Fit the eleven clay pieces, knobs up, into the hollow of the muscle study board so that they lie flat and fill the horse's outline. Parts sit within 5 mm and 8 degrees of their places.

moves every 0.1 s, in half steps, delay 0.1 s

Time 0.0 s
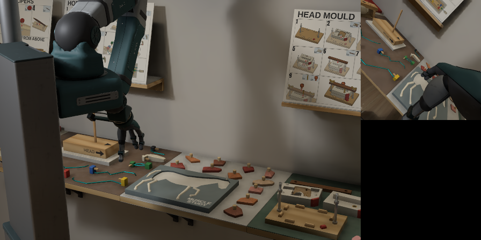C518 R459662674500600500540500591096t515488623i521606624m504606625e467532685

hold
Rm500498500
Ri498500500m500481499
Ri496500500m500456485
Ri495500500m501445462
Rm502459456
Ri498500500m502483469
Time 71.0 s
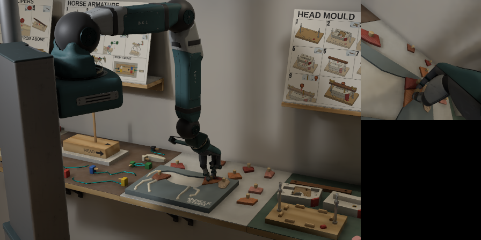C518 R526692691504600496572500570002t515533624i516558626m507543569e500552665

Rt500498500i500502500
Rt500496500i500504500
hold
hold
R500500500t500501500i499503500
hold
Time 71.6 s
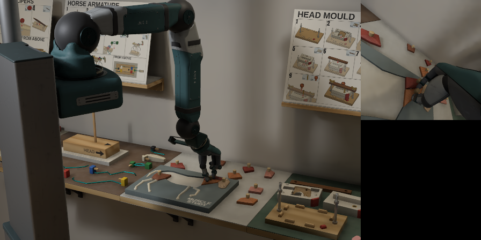C518 R525692690504600496572500570007t515530624i516560626m507543569e500552665

Ri499503500
hold
Ri500502500
R500500500
R498496499
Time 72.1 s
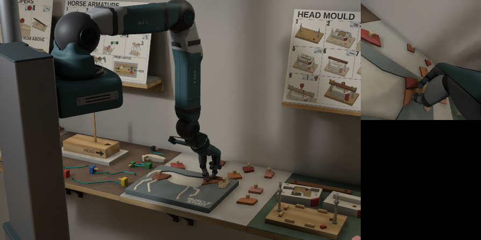C518 R525692690504600496572500570006t515531624i516562625m507543569e500552665

R499492498
R500488500
R500484500i500499500
R500482500t500498500i500502500m500500502
R501482498
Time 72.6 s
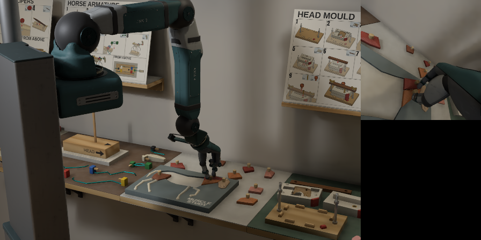C518 R525689690504600496572500570007t515531624i516562625m507543569e500548665

R504484501m500500502
R510488503500502500500i499501500m500500502
R527494508502504501500m500500502
R553498518502506501500m500500502
R577500528502510501500m500500502
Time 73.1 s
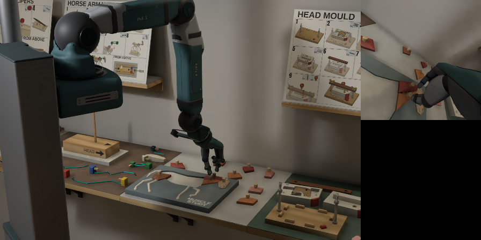C518 R531686692503600497573500568010t515529624i515565625m507543573e501547663

R597500532504512499500
R607498535504512499500
R612498536504510499500
R612498536505510497500
R610500536505510497500
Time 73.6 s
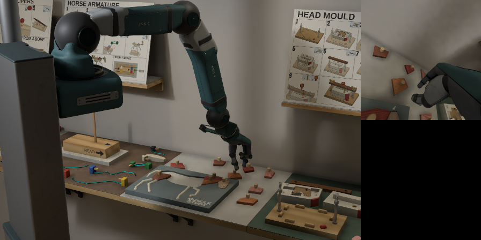C518 R558687702503600500580498560010t515529624i515565625m507543574e504555659

R605500534505508497500
R593500531505508497500
R568502523
R540506512502504499500
R518508503
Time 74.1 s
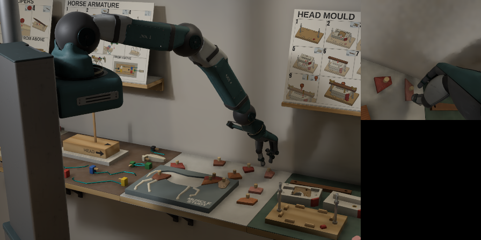C518 R578687709504600502583496555010t515529624i515565625m507543574e505570656

R506508500
R502508501
R502506501
R500504500
hold
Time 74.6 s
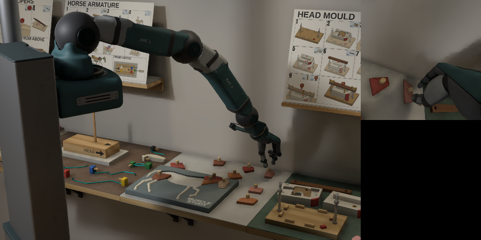C518 R579689709504600503583495555010t515529624i515565625m507543574e504573655

hold
hold
R503504505504500495500
R505510510505498491500
R501522511504498493500
R498528512t500505500i500495500
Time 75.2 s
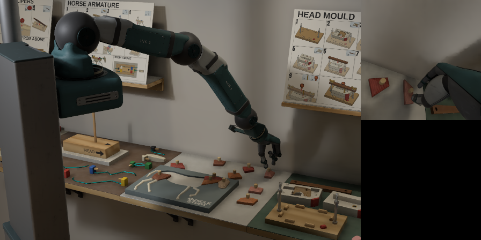C518 R580690710508600505583491555010t515529624i515565625m507543574e503577655

R497528510
R498518506t500505500i501494500
R499508502t500502499i500497499
Rt501504499i501495499m500500498
Rm500500497
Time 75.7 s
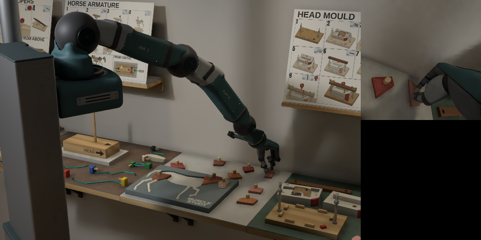C518 R579695712508599506582490556002t515534624i516559625m507543574e501584655

Rt500503499m500500497
Rt500503499m500500497
hold
R500500500m500501498
R500494500
R500486500498498499500
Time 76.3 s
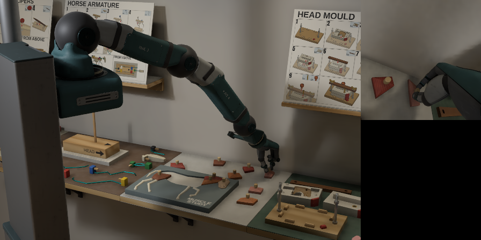C518 R579695712508599506582490556002t515534624i516558625m507544569e502583655

R496464499496496499500
R488444498490490499500
R466430494477474501500
R443430487460456502500
R424446483448438505500
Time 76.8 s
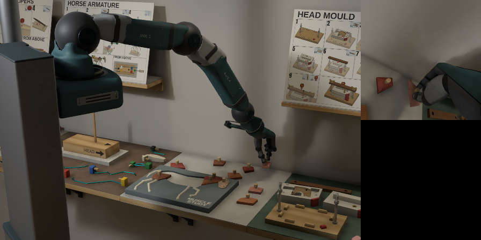C518 R573681710509599491571499570002t515534624i516558625m507544569e504561659

R410468479443426508500
R403488475442420512500
R401498474446416513500
R402502472450412514500
R402502470455408518500
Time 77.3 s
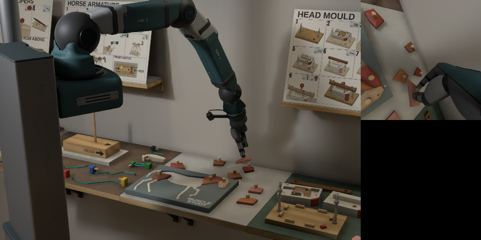C518 R550677702523587457509542590002t515534624i516558625m507544569e499547665

R401502470458408521500
R401502468461406524500
R402502464467406527500
R403500462470406530500
R403498462473406534500
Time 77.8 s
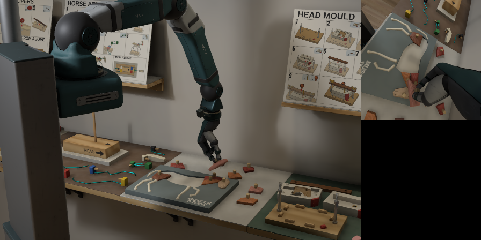C518 R525677693543580459436560548002t515534624i516558625m507544569e493542671

R405498461476406539500
R408498459479408542500
R410500460482408545500
R412506460485412550500
R416516462488416553500
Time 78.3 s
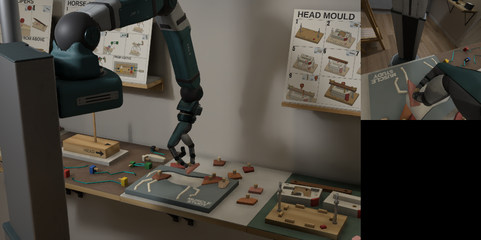C518 R502678684538591480409532472002t515534624i516558625m507544569e485542677

R425530466491426551500
R437542472492440546500
R460548481494460532500
R480542490497480518500
R493528496500492506500
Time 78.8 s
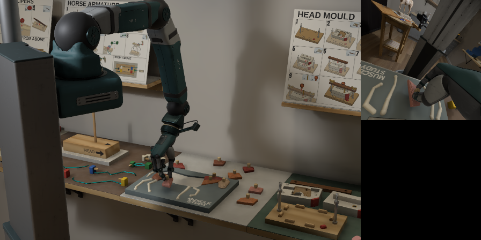C518 R487688678513598487427500432002t515534624i516558625m507544569e481554681

R499516498
R503508497500502500500
R507506498
hold
hold
